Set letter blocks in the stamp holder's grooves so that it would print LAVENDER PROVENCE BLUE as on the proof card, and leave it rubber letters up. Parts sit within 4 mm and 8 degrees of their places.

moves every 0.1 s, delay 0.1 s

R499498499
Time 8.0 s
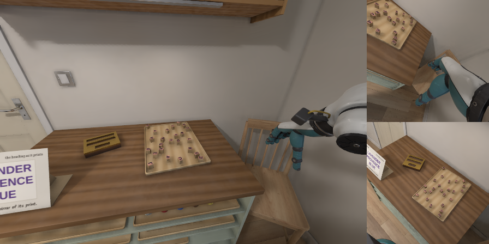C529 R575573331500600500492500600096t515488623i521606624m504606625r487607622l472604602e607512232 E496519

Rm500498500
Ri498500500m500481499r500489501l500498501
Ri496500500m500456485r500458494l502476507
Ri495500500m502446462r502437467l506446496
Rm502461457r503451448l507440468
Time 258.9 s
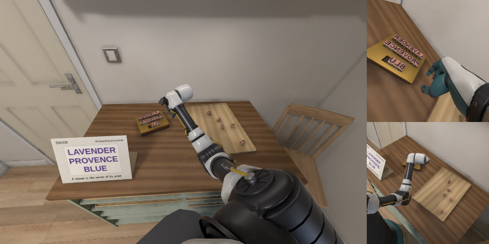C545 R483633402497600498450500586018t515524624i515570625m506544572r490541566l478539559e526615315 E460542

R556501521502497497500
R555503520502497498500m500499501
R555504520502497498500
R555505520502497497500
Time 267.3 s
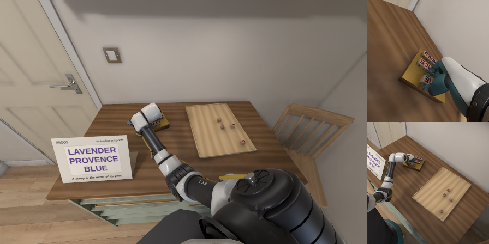C545 R450644389505599510453493588010t517529624i516563625m506545562r490543556l478542551e497621297 E460542

hold
R500499499500500500500
hold
Rt500509498i501492498
Rt500501500i500500501
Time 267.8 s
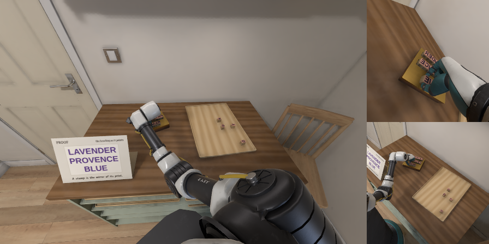C545 R450644389506599508453496588011t517529625i516564626m506545562r490543556l478542551e497619299 E460542

Rt500498500i500502500
Rt500496500i500504500
Ri500503499
hold
Rt500497500
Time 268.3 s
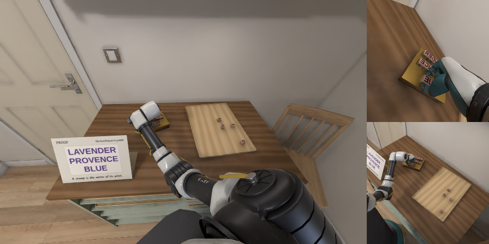C545 R450644389506599508453496588015t517526624i516567625m506545562r490543556l478542551e496619298 E460542

hold
R500495498t500497500
R500489499
R500480498t500499500i500501500m500499502r500499502l500499501
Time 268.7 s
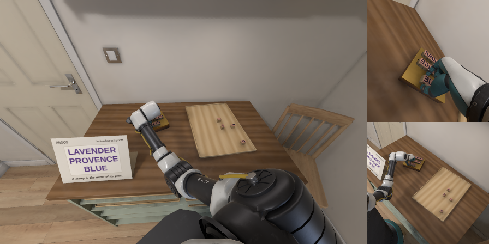C545 R450643389506599508453496588018t517524624i516567625m506545562r490543556l478542551e496619298 E460542

R499471498t499501500i499501500m500499506r500498504l501498503
R500466493t499491500i499511500m500500507r500497505l501498506
R500463488m500500506r500499506l500499504
R501464482i500508500m500500505l500500502
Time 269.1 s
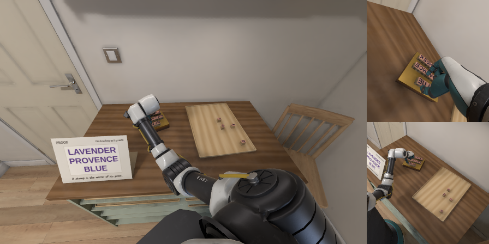C545 R450633388506599508453496588025t516519624i515574625m506545569r490540560l478540556e495618300 E460542

R501466478m500499504r500501503l500500502
R501473479m500499503r500500502
R501481483r500500502
R501489490l501500501
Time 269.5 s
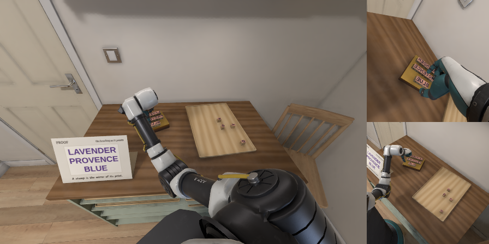C545 R450622381506599509453495588032t515514624i515579625m506543574r490541565l478540558e492617298 E460542

R500494495r500499501
hold
Rl500499501
R500499498
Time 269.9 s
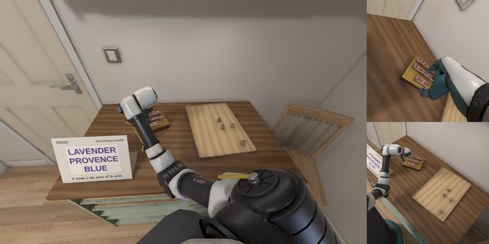C545 R450620379506599508453496588032t515514624i515579625m506543574r490540566l479540559e491617297 E460542

hold
hold
hold
hold
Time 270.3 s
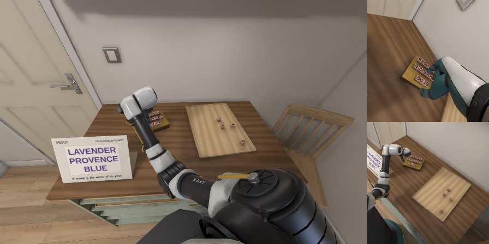C545 R450620379506599508453496588032t515514624i515579625m506543574r490540566l479539560e491617297 E460542

hold
hold
hold
hold
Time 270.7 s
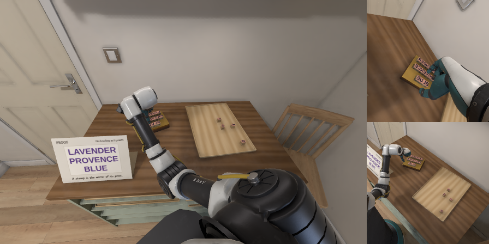C545 R450620379506599508453496588032t515514624i515579625m506543574r490540566l479539560e491617297 E460542

done
